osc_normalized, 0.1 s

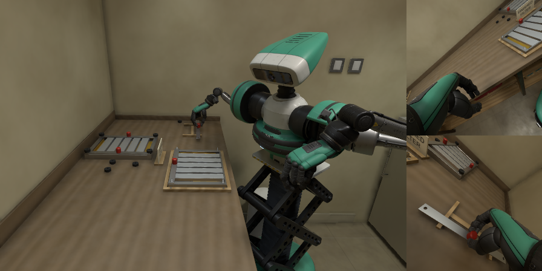R 113 -570 49, 1 -1 -100, 87 -49 1, 14, tips 14 31 124, 23 58 125, 6 61 126, -10 43 56, -22 42 51. L 327 310 194, -1 0 -100, -88 48 1, 16, tips 15 -31 125, 23 -61 126, 7 -62 126, -10 -40 66, -21 -39 59. Base. Camera 855 682 573, -49 -79 -38, -86 52 3

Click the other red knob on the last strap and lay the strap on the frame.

[0.005, 0.003, 0.000, 0.000, 0.000, 0.000, 1.00, 0.000, 0.000, 0.000, 0.000, 0.000, 0.000, 0.000, 0.000, 0.000, 0.000, 0.000, 0.000, 0.000, 0.000, 0.000, 0.000, 0.000, 0.000, 0.000, 0.000, 0.000, 0.67, 0.000, 0.000, 0.000, 0.000, 0.000, 0.000, 0.000, 0.000, 0.000, 0.000, 0.000, 0.000, 0.000, 0.000, 0.000, 0.000, 0.000, 0.000]
